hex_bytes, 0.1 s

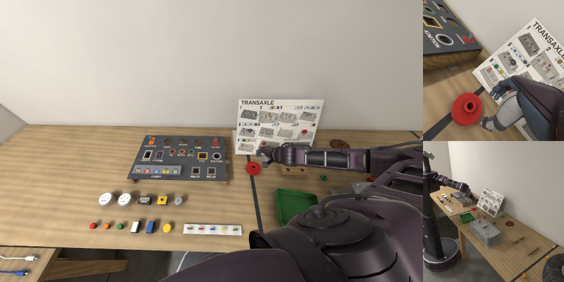R 238 576 362, 1 100 0, -19 0 98, 43, tips 12 11 105, 20 67 105, 5 68 105, -8 34 55, -18 33 50. Base. Head -20 50. Camera 668, 0 77 64, 100 0 0

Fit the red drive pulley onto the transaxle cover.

84381B8328078027E2753800800800800800800800800800800800800800800800800800800800800
